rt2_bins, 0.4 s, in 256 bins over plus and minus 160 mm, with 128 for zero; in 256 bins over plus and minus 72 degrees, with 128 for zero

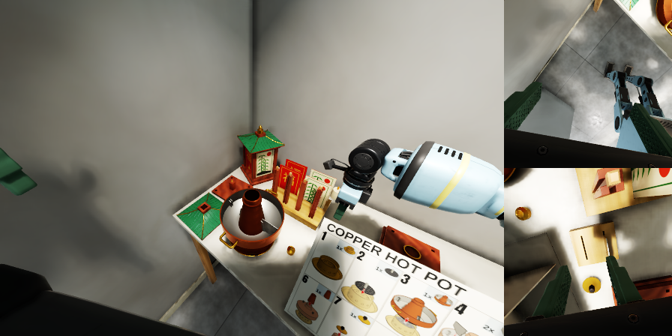R 535 -193 176, 0 0 -100, 89 -46 0, 45. L 240 399 465, 0 0 -100, 0 -100 0, 110. Base. Camera 146 17 613, 77 16 -62, 20 -98 0

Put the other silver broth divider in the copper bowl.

0 137 94 83 128 128 127 150 128 128 128 128 128 128 0 128 128 128
